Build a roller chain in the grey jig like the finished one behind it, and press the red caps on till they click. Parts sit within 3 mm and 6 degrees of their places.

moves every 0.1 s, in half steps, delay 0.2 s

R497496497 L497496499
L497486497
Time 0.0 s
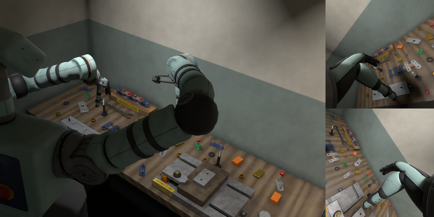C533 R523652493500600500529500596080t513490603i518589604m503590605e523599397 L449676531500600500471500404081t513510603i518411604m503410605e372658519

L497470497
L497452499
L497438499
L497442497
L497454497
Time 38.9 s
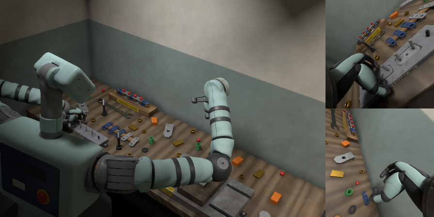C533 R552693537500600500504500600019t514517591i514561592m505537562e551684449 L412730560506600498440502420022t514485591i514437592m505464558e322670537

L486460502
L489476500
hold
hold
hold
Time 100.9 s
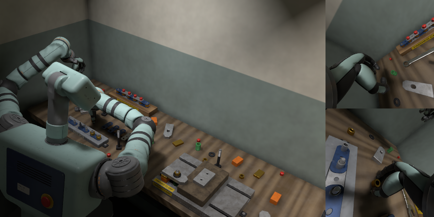C533 R426733577500600500477500597025t513520604i517557606m503558605e491693507 L406694612500600500463500407016t514480591i514441592m505463563e342684553

Rt500504500i500494500m500495500
Rt500499500i500498499m500495500
Rt500501500i500496499m500499500
Rt500505498i500494498m500500499
Rt501511497i500492498m500499499
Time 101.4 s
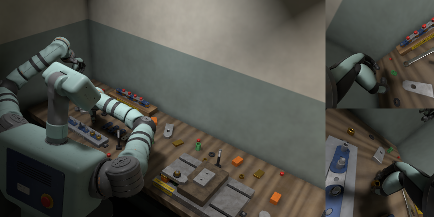C533 R426733577500600500477500597016t513523605i518551606m503551606e491693507 L406694612500600500463500407016t514480591i514441592m505463563e342684553

Rt501510498i500494498
hold
Ri499494498
Rt501507498
hold
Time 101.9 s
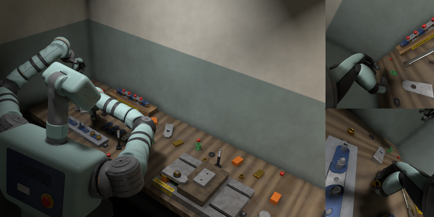C533 R426733577500600500477500597014t512524604i518550606m503551605e491693507 L406694612500600500463500407016t514480591i514441592m505463563e342684553

hold
R501476497500502500500
R501452493497504499500
R500430480494514501500
R498422461489524500500
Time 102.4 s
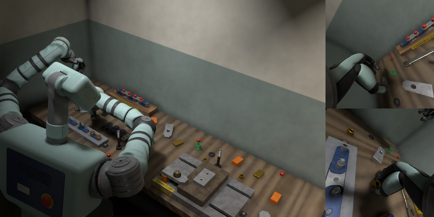C533 R427730577500600500478500598014t512524604i518550606m503551605e490690508 L406694612500600500463500407016t514480591i514441592m505463563e342684553

R495442430484532499500
R491470407482536499500t502509498i500492498m501498499
R494496410484532499500t502510498m501497499
R496514423488524497500t502511497i500491497
R496524453492514497500
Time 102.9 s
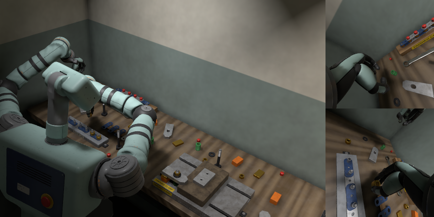C533 R425717560498599488504512599014t513524604i518550606m503551605e491678508 L406694612500600500463500407016t514480591i514441592m505463563e342684553

R498526481i499492497
R499516494t502509498i499493498
R501502497498500501500t502507498i499494498m500498499
hold
hold
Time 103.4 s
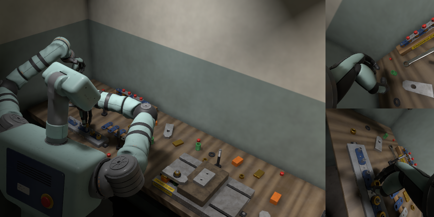C533 R424723552498599483513517598014t513524604i518550606m504551605e491678508 L406694612500600500463500407016t514480591i514441592m505463563e343685553

R501500497
R502504499
R502504499502500499500
hold
R502498495
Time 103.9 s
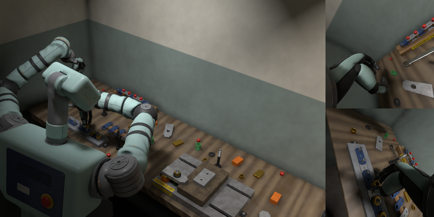C533 R424723552498598483513517598014t514523604i518550606m504551605e491679508 L406694612500600500463500407016t514480591i514441592m505463563e343684553

R501498493
R499498494
R499498494
hold
R502498495504500500500
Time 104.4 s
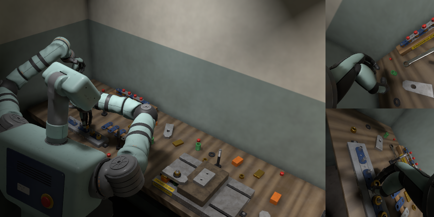C533 R424724552498599483513517598014t514523604i518550606m504550605e492679508 L406694612500600500463500407016t514480591i514441592m505463563e343684553

R501498497508500499500
R501496497508500499500
R500496496504500500500
hold
hold
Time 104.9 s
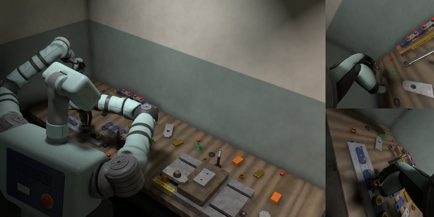C533 R424724552499599488513512598014t514523604i518550606m504550605e492678508 L406694612500600500463500407016t514480591i514441592m505463563e343684553

R500500496514500498500
R501504493525500497500
R500506491517500499500
R500508496506500499500
R501508497
